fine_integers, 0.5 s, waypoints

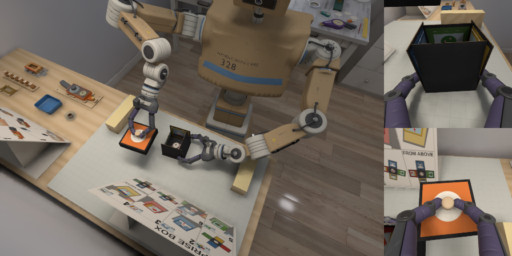R 522 -298 173, 71 -8 -70, -11 -99 0, 16, tips 0 -17 146, 0 16 146. L 462 -135 51, -1 -91 -42, -100 1 1, 94, tips 0 60 146, 0 -51 147. Base. Camera 835 12 831, -52 -16 -84, -33 94 2
52220,-29786,17287,28521,-1625,11946,1643,0,-1705,14564,0,1598,14585,46170,-13494,5100,15138,-15273,9558,9437,0,5975,14643,0,-5121,14702,0,0,0

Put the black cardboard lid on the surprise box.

45878,-18952,16290,28539,-1785,11778,156,0,-916,14266,0,368,14100,46183,-13432,5108,15140,-15263,9566,7995,0,5275,14730,0,-4061,14717,-2,4,0
